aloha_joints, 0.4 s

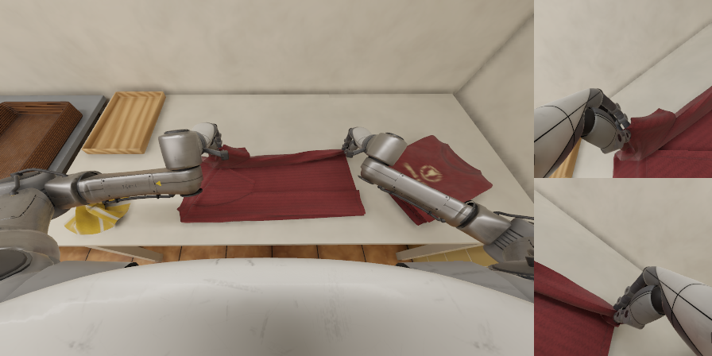R joints 15 55 -43 115 8 -57 64, 598 -317 70, 18 0 -98, 98 0 18, 0, tips 17 40 136, 25 55 136, 7 56 136, -11 51 131. L joints 35 53 -66 139 5 -90 84, 521 170 167, 17 0 -98, -98 -1 -17, 0, tips 18 -47 132, 25 -62 135, 6 -61 134, -11 -58 131. Torso joints 794. Base. Head 0 60. Camera 121 -1 675, 49 0 -87, 0 -100 0
[0.616, 0.925, -1.151, 2.420, 0.089, -1.574, 1.471, 0.00, 0.018, -0.047, 0.132, 0.025, -0.062, 0.135, 0.006, -0.061, 0.134, -0.011, -0.058, 0.131, 0.270, 0.968, -0.758, 2.009, 0.137, -0.990, 1.121, 0.00, 0.017, 0.040, 0.136, 0.025, 0.055, 0.136, 0.007, 0.056, 0.136, -0.011, 0.051, 0.131, 0.794, 0.000, 0.000, 0.000, 0.001, 1.052]

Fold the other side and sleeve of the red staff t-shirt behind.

[0.527, 0.914, -1.210, 2.459, -0.057, -1.593, 1.489, 0.00, 0.019, -0.058, 0.127, 0.023, -0.053, 0.131, 0.006, -0.057, 0.132, -0.011, -0.058, 0.131, 0.232, 0.962, -0.753, 2.016, 0.091, -0.975, 1.133, 0.00, 0.020, 0.066, 0.125, 0.022, 0.042, 0.131, 0.006, 0.050, 0.132, -0.011, 0.051, 0.131, 0.794, 0.000, 0.000, 0.000, 0.000, 1.052]
